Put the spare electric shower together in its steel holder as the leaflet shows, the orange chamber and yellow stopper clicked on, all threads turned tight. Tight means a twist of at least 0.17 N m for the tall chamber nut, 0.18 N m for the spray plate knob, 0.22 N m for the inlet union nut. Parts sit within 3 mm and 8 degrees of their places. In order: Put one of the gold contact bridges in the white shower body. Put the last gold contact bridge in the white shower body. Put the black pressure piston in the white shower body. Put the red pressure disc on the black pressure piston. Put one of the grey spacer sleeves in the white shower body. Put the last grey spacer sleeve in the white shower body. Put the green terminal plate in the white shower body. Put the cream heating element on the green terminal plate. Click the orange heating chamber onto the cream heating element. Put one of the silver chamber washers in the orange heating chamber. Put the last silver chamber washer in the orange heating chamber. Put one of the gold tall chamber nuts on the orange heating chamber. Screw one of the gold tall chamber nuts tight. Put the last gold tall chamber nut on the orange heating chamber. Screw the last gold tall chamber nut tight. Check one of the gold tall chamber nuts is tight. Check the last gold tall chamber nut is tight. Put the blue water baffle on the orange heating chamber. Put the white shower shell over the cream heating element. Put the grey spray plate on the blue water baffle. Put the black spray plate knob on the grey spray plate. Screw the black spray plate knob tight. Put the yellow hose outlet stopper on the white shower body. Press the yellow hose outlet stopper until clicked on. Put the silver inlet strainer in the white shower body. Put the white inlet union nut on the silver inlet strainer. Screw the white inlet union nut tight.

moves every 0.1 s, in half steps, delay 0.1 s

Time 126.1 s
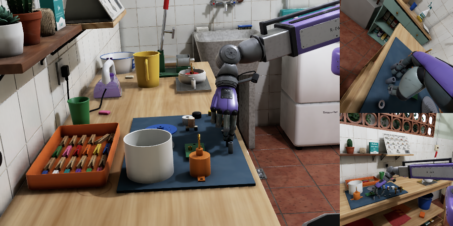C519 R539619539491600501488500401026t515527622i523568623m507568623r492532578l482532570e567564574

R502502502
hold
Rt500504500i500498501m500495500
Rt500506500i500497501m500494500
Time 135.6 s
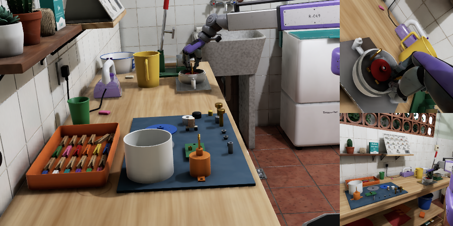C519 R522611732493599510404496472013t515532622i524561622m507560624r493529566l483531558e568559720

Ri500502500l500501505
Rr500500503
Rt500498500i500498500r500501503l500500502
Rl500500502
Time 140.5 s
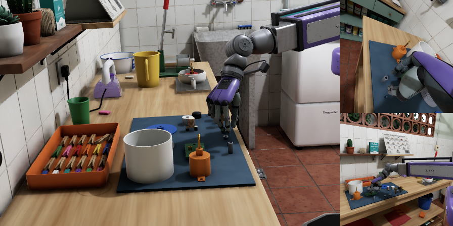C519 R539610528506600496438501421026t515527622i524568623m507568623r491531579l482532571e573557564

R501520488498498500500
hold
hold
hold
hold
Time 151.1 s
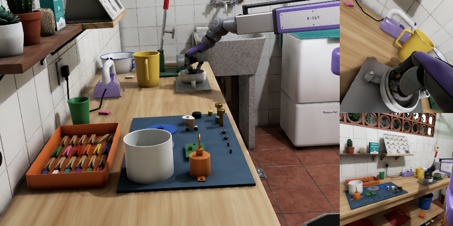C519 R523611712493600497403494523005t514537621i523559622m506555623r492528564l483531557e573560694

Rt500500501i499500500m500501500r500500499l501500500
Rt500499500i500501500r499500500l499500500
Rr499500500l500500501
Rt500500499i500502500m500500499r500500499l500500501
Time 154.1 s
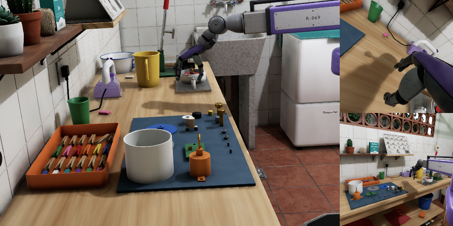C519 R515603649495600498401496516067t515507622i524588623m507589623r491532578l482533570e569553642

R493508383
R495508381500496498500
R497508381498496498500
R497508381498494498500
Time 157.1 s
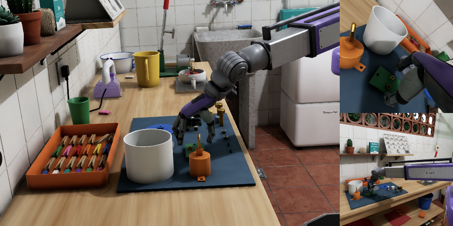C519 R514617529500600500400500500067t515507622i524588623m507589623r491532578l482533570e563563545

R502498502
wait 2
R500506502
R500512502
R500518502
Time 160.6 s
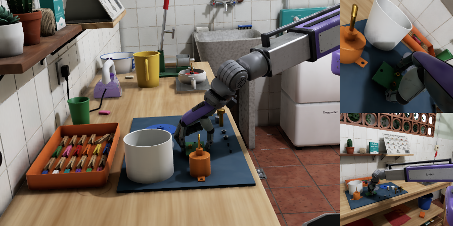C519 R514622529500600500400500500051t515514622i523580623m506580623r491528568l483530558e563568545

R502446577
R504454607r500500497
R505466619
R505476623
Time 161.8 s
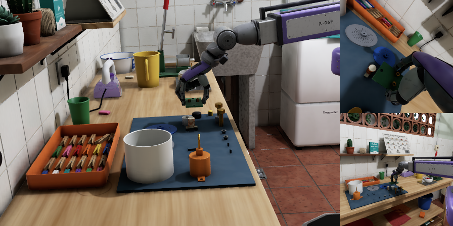C519 R517607596500600500400500499051t515514622i523580623m506580623r492528565l483531557e570554602

R503488623
R504488625
R505488623
R505488623
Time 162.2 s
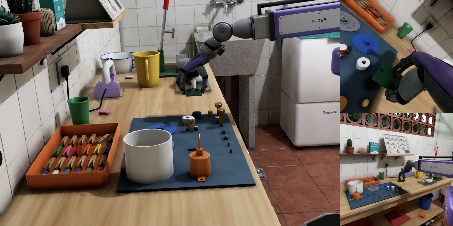C519 R518605617500600500400500500051t515514622i523580623m506580623r492528565l483531557e570553616

R503488623502498500500
R502488625
R503488623
R505488623
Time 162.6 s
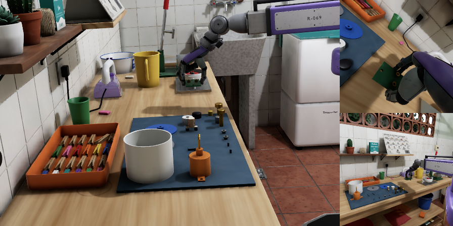C519 R519602645500600500400500498051t515514622i523580623m506580623r492528565l483531557e570551641

R505488621
R505488621
R503488623
R503488623
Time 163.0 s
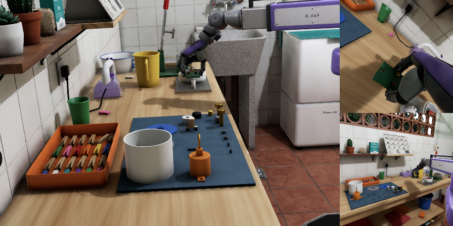C519 R520601666500600500400500498051t515514622i523580623m506580623r492528565l483531557e570549657

R503488621
R505486623
R505488621
R505490623
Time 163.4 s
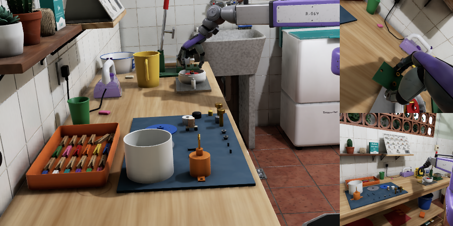C519 R521598694500600500400500498051t515514622i523580623m506580623r492528565l483531557e569547683

R503496621
R504502615
R503510605
R504518575
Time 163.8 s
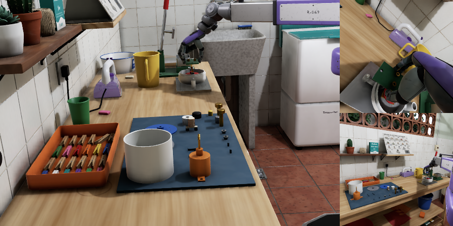C519 R521599717500600500400500498051t515514622i523580623m506580623r492528565l483531557e568548704

R503522545
R502514516
hold
R500498498
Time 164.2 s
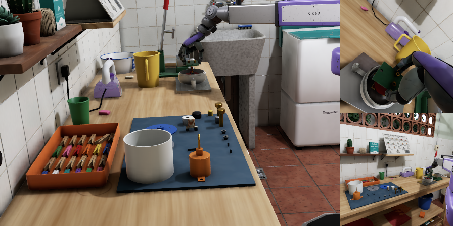C519 R522602723500600500400500499051t515514622i523580623m506580623r492528565l483531557e568551709

hold
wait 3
R499498494
hold
hold
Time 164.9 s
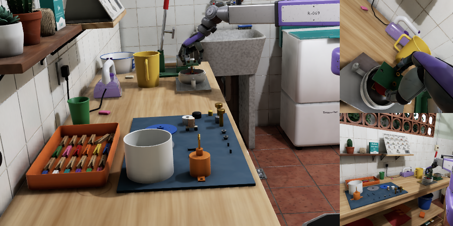C519 R522602722500600500400500499051t515514622i523580623m506580623r492528565l483531557e568551709

hold
R502504498t500520496r500501497l501500500
R502512498500500502500
R502524498
R500530498
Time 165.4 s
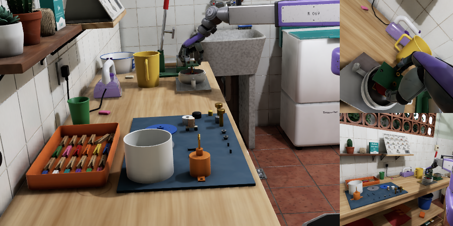C519 R522604722499600500400499499051t515514622i523579623m506580623r492529564l483531556e568553709

R500530498
R500522498
R500510498
R502504498
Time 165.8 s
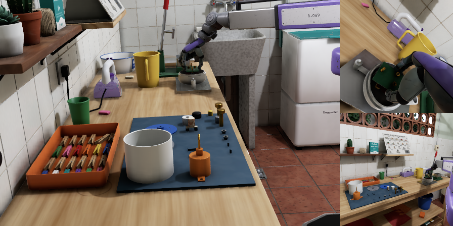C519 R522609722499600500400499499051t514514622i523579623m506580623r492529564l483531556e568557709

hold
hold
hold
Rt501510499i500495500m500494499r500500499
Rt500501500i500501500m499500500r500500499l500500499
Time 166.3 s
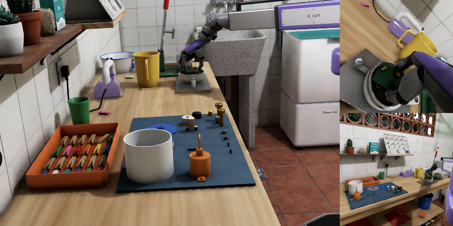C519 R522610722499600500400499499051t515514622i523580623m506580623r492529564l483531556e568557709

Rt500499500m500501500r499500500l499500500
Rr499500500l500500501
Rt500499500i500501500m500501500r500501500l500500501
Rt500499500m500501500r501500500l501500500
Rt500495500i500505500m500505500l501500501
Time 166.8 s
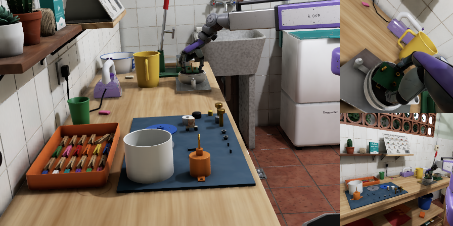C519 R522610722499600500400499499055t515512622i523581623m506582623r491529565l483531556e568557709

Rt500494500i500507500m500507500r500500503l500500507
Rt500496500l500499508
Rr499502509l499500506
Rl500501508
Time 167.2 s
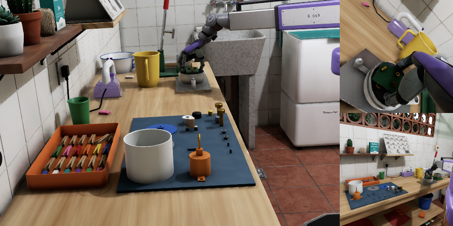C519 R522610722499600500400499499067t515506622i524589623m506588623r492529569l483531562e568557709

Rr499501506
Rr500501503l500501506
Rr500501502l500501502
Rl500501502
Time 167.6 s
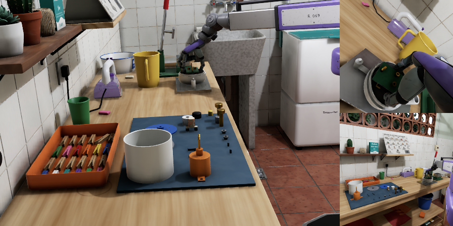C519 R522610722499600500400499499068t515506622i524589623m506589623r491532577l482532569e568557709

Rr500500501l500501502
hold
R500494498
R500480498
R501462494t500502500m500498500
R501452472t500505500i500497500m500495500
R500454442t500509500i500493500m500492500
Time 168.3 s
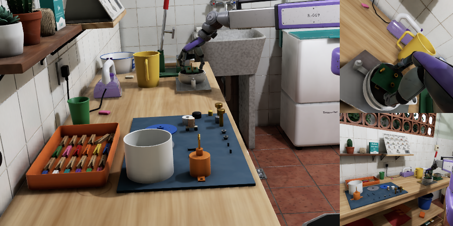C519 R522605722499600500400499499066t515507622i524589623m506588623r491532579l482533570e568552707

R498470409t500511500i500490500m500490500
R496484391i500490500m500489500
R495496381t500505500i500489500m500495500
R497500381t500504500i500496500m500495500
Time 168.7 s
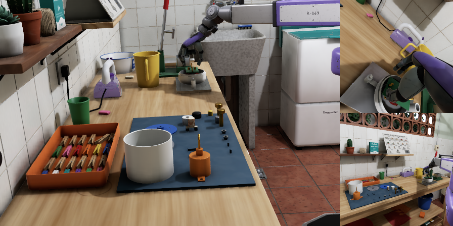C519 R521600707499600501400499499046t515517622i524579623m506577623r491532579l482533570e569549694

R497504381t500504500i500496500m500497500
R497504381t500497499i500497499m500497499r500500499
R495506381t501506498i500493499m500493498r500499496l501499498
R495506381t500503500i500499500m500499500r500500499l500500501
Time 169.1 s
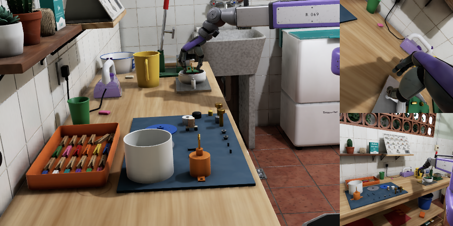C519 R520601681499600501400499499036t515520622i523571623m506572623r491532578l482532570e569550669

R495506381t501506499i500500501m500499500l501500500
R497506383t501512497i499496499m500496499r500499496l501500498
R497506383t500499500i500502500m500502500r500500501l500500501
R497506383m500503501r500500501
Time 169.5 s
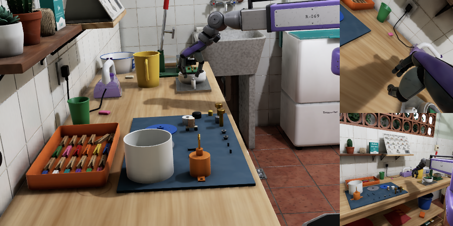C519 R518602657499600501400499499022t516530620i523567622m506568622r492531576l482532568e570551649

R497506383
R497506383
R497504383
R495504381
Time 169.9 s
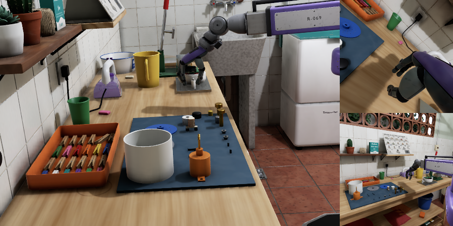C519 R517604634499600501400499499033t515524622i524572623m506572623r492531578l482532570e570552630

R495506383498500500500
R496506385
R497506381
R497506383
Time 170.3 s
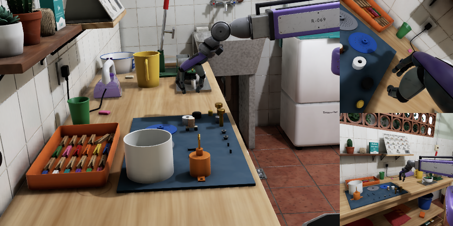C519 R516605611499600501400499499033t515524622i524572623m506572623r492531578l482532570e569553611

R495508383
R496510385
R496514391
R496516403
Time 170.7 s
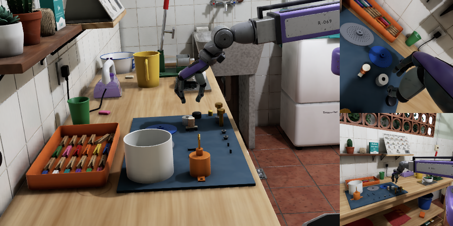C519 R514607588499600501400499499033t515524622i524572623m506572623r492531578l482532570e567555592

R497518431
R499518456
R500512480
hold
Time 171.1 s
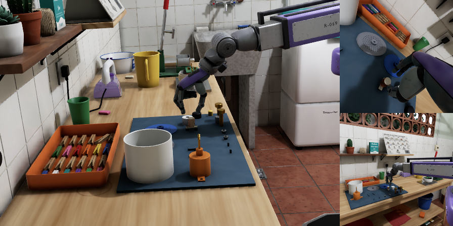C519 R514611575499600500400499499033t515524622i524572623m506572623r492531578l482532570e566558584

hold
R502498502500500498500
hold
hold
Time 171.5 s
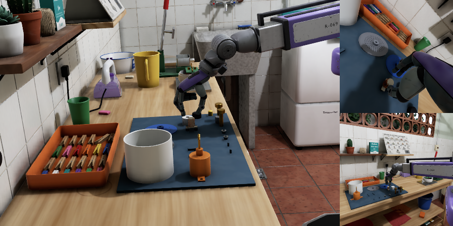C519 R514611574500600500400500499033t515524622i524572623m506572623r492531578l482532570e566558584

hold
hold
hold
R502498504
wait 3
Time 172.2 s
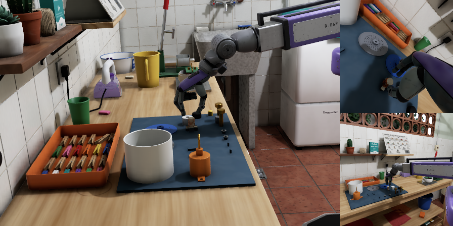C519 R514611575500600500400500499033t515524622i524572623m506572623r492531578l482532570e566558584

R502506502
R502514502
R500518502500502500500
R500516502
R500514500
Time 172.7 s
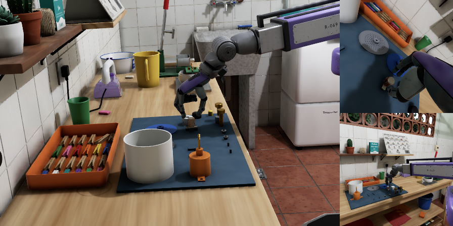C519 R514613575500600500400500499033t515524622i524572623m506572623r492531578l482532570e566560584

R502514500
R500516500
R500514502
R500508502
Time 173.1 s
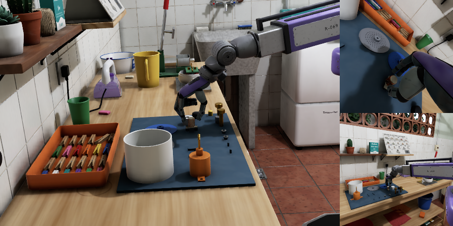C519 R514617575500600500400500500033t515524622i524572623m506572623r492531578l482532570e566562584

R502502500
hold
Rt500503500i500497500m500496500
Rt500505500i500496500m500495500
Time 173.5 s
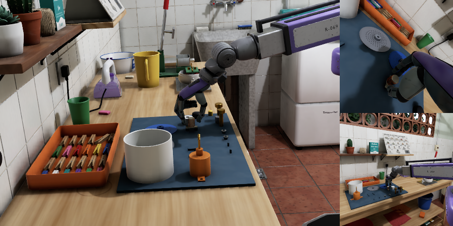C519 R514618575500600500400500500033t515524622i524572623m506571623r492531578l482532570e566563584

Ri500496500m500495500
Rt500504500i500496500m500495500
Rt500503500i500496500m500495500
Rt500503500i500495500m500495500
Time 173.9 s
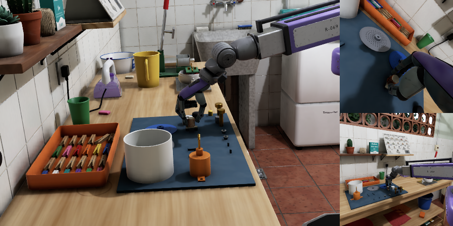C519 R514618575500600500400500500021t515529622i524566623m506565623r492531578l482532570e566563584

Rt500503501i500495500m500495500
Rt500504500i500495499m500495500
Rt500499500i500496499m500500499
Rt500505499i500499500m500497499
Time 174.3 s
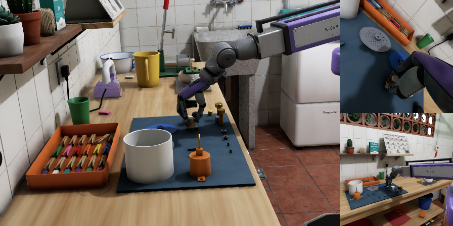C519 R514618575500600500400500500016t515530623i524561623m506561624r492531578l482532570e566563584

Rt501513495i499496499m500493497r500499497l501500498
Rt502521492i499493498m499490496r500499496l502499496
Rt501516494m499491496r500499496
Rr500499496l502500496
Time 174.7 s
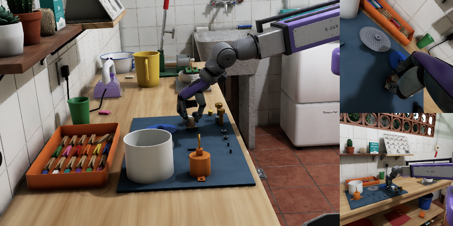C519 R514618575500600500400500500013t516533622i524561622m506560623r492531576l483531567e566563584

Ri498492498r500499496l502500496
Rt501515495r500499496l501499496
Ri498491498r500499496l501499496
R500496502t501516494m500491496r500499496l500499496
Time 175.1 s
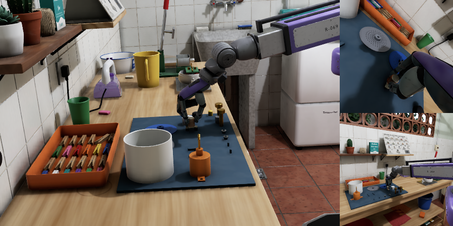C519 R514618575500600500400500500013t516533622i524561623m505560623r492529572l484530562e566563584

R500480502r500499496
R501464508t501517494r500499496l500500498
R502456534r500500496l500501499
R505458565t501518493m500490496l500501499
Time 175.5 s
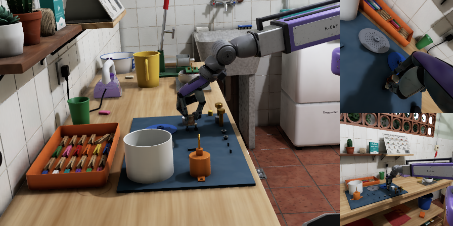C519 R514613576500600500400500500013t515532622i524561623m506560623r492528567l483530558e566559586

R506464595i498491498r500500497l500501499
R506474607500500502500t502520492i498490497r500500497
R504480615m500489495
R505484617
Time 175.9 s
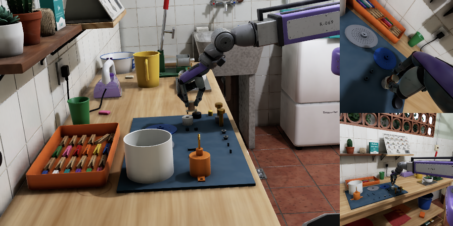C519 R515607594499600500400499500013t515533622i523561623m506560623r492528565l483531557e568554602

R505486617500500500500
R506488615
R505488617
R505488617
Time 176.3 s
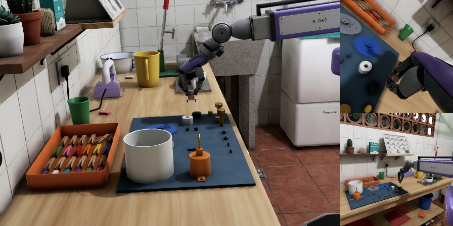C519 R516605617499600499400499499013t515532622i524561622m507559623r492528564l483531556e569552621

R506488615
R506488615500498500500
R505488617
R505488617
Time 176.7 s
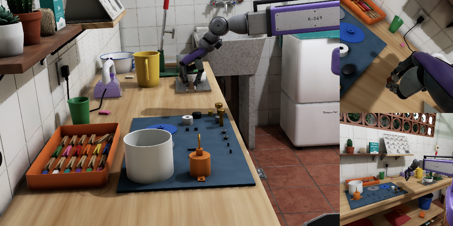C519 R517603640499600499400499499013t515532622i524561622m507559623r492528564l483531556e570551640

R506488615502500502500
R508488615
R506486615
R506486613
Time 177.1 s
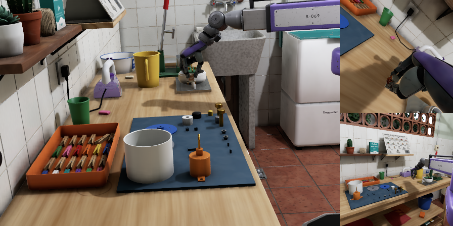C519 R519600663498600499400498498013t515532622i524561622m507559623r492528564l483531556e570549659

R506488615
R506488615
R506488615
R506488615
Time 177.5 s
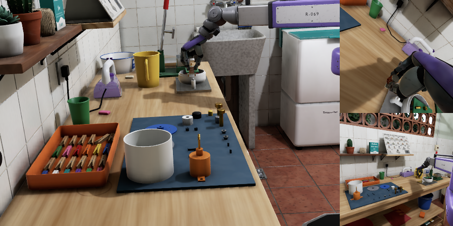C519 R520598686498600499400498498013t515532622i524561622m507559623r492528564l483531556e570547679

R506490615500500500500
R506490615
R505492605
R506496595502500502500
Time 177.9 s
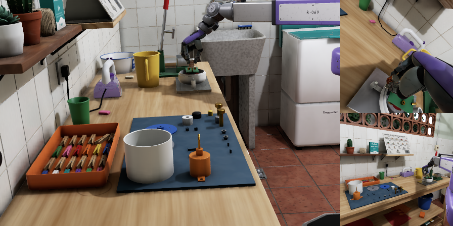C519 R521597706498600499400498498013t515532622i524561622m507559623r492528564l483531556e569546695

R504502571
R503504547
R502504522
hold
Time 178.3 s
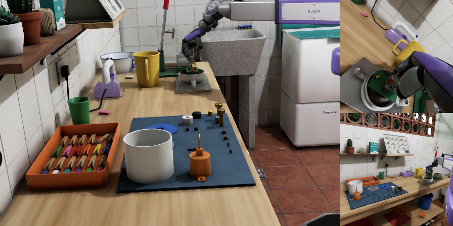C519 R522597722497600499400497498013t515532622i524561622m507559623r492528564l483531556e569547710

hold
hold
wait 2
R498498496
hold
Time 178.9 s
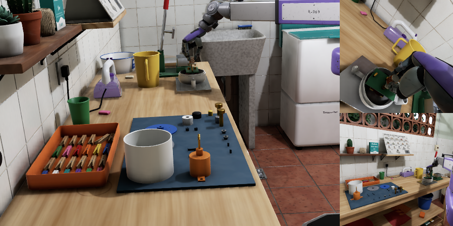C519 R522597723497600499400497498013t515532622i524561622m507559623r492528564l483531556e569547709

R500498496
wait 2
R500498498
R500502498500498500500
R500508498
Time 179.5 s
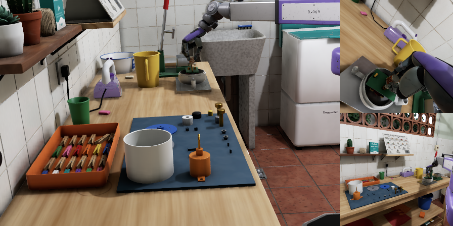C519 R522597722497600499400497498013t515532622i524561622m507559623r492528564l483531556e569547709

R500512498
R500514498
R500510498
hold
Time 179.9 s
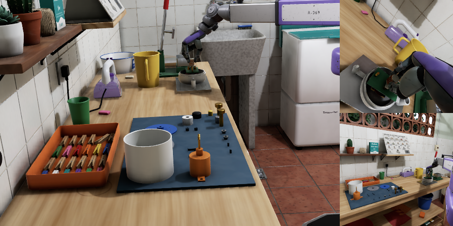C519 R522600722497600499400497497013t515532622i524561622m507559623r492528564l483531556e569550709

R502500498
hold
hold
Rt501515495i499492498m499492497
Rt500505499i500497500m500497499
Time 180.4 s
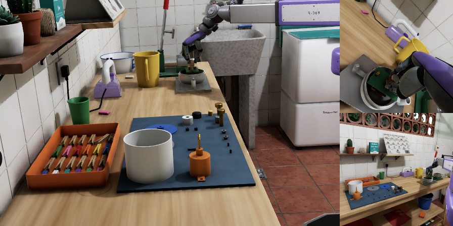C519 R522600722497600499400497497013t515532622i524561622m507560623r492528564l483531556e569550709

Rt500499500i500501500m500501500r500500501
Rr500500501
Ri499501500m500501500r500500499
Rt500500499i500501500r500500499
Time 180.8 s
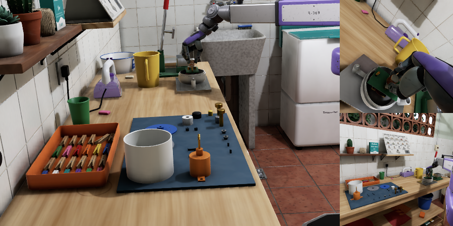C519 R522600722497600499400497497016t515530622i524562623m506561623r492528565l483531557e569550709

Rt500498500i500504500m500503500
Rt500493499i500508499m500509499r500500503l500500503
Rt500494500i500508499m500509499l500500505
Rt500497500i500504500m500506500r499502509l500501510
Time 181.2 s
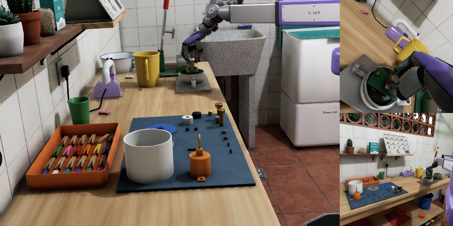C519 R522600722497600499400497497026t515526621i524568623m506567623r492528566l483531558e569550709

Rm500501500l500500506
Rr499501505
Rr500501503l500501502
Rr500501503l500501502
